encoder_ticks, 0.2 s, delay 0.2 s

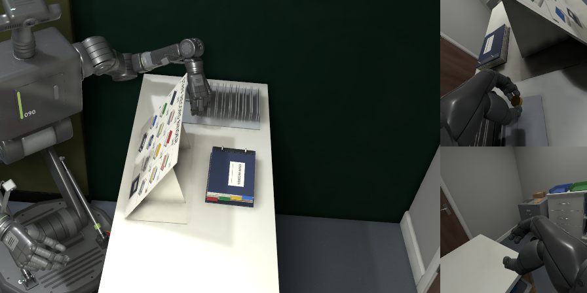R joints 95 67 -98 112 14 -24 133, 588 -207 202, 46 71 -53, 89 -35 29, 35, tips 15 22 124, 24 72 125, 7 72 125, -10 40 66, -21 39 60. L joints -32 33 73 119 84 -96 -42, 187 522 52, 0 1 -100, -94 34 0, 16, tips 15 -32 124, 24 -64 125, 6 -62 124, -10 -40 64, -21 -39 58. Torso joints 235. Base. Camera 1427 -524 1383, -53 51 -68, 63 77 9
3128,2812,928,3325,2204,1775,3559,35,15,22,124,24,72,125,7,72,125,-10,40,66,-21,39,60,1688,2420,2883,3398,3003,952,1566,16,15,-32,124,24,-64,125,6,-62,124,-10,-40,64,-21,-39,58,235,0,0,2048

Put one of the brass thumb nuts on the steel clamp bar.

3128,2812,928,3325,2203,1775,3559,35,15,22,124,23,72,125,7,72,125,-10,41,65,-21,39,60,1685,2445,2913,3407,3029,928,1599,1,17,-48,118,22,-53,122,6,-54,121,-10,-40,60,-21,-40,54,235,0,0,2048
